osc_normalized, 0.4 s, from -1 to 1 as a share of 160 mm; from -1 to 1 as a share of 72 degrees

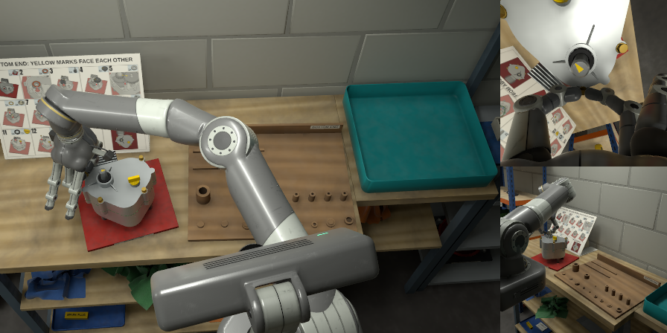R 624 435 162, 0 0 -100, -82 57 0, 4, tips 0 -16 157, 30 121 161, 0 12 159, -30 118 163. Base. Camera -229 240 1441, 52 -15 -84, -21 -98 4

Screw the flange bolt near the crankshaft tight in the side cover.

[0.000, 0.003, -0.010, 0.003, 0.002, -0.246, 1.00, 0.000, 0.000, 0.000, 0.000, -0.008, 0.006, 0.000, 0.000, 0.000, 0.000, -0.007, 0.005, 0.000, 0.000, 0.000]
